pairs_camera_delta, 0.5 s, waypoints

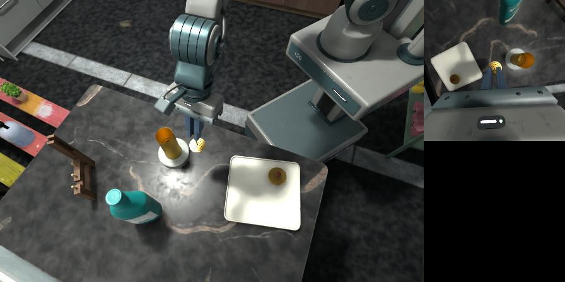R -42 -19 551, -7 64 76, -88 -40 26, 9. Camera 700, -7 -43 -90

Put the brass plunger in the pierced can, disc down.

position x=-93 y=-34 z=+3 rotation rx=+0.6 ry=+2.2 rz=+5.1 grip=-9
